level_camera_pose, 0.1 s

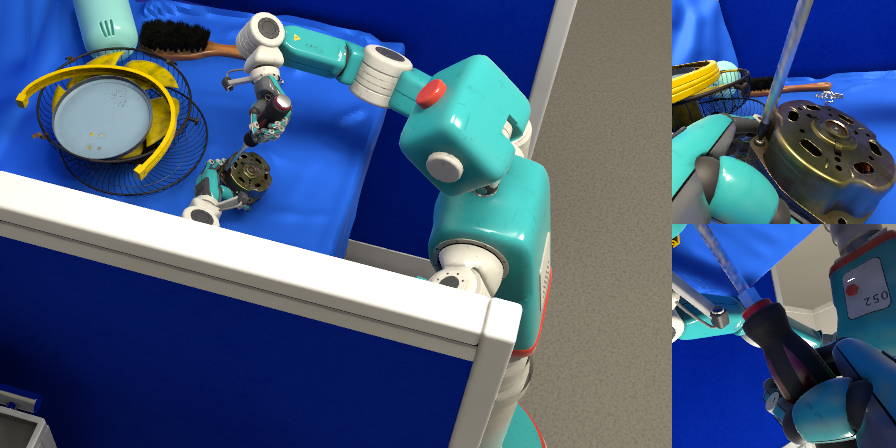R -62 1257 1059, -37 -7 -93, 74 58 -34, 0, tips 10 29 78, 14 34 80, 3 29 78, -8 31 78, -18 34 70. L -101 1415 1094, 57 63 53, 49 25 -83, 63, tips 9 15 78, 14 -69 82, 3 -70 83, -8 -69 81, -19 -66 69. Camera 1457, 4 81 58, 100 -4 0
R485814515463493407574558466000t500500500i500500500m500500500r500500500l500500500 L475854523557563553549525417063t500500500i500500500m500500500r500500500l500500500

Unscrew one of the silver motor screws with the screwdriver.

R485813515461492408574557464000t503524484i499488494m500501500r500501500l502498500 L475854524557563552549525416061t500491503i499515502m501511502r500504501
